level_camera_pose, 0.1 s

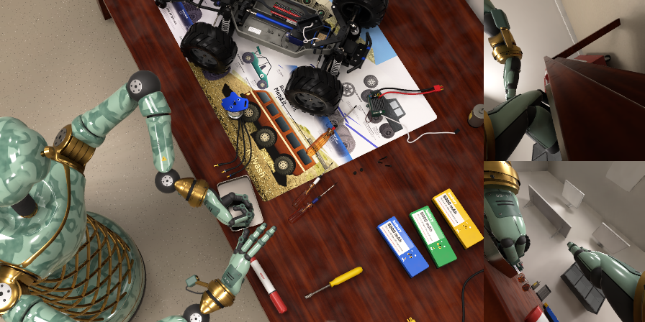R 18 1626 425, 71 45 54, 25 -88 41, 24, tips 46 87 63, 23 120 81, 3 127 89. L -3 1668 534, 91 29 29, -32 4 95, 0, tips 15 -32 90, 16 -44 92, 6 -37 55. Camera 2443, -2 93 36, 100 2 0
R504906356571545554525412541024t500500500i500500500m500500500 L499917383591529529468504595000t500500500i500500500m500500500

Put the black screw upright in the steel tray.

Rm500503496 Lt500497499i500504498
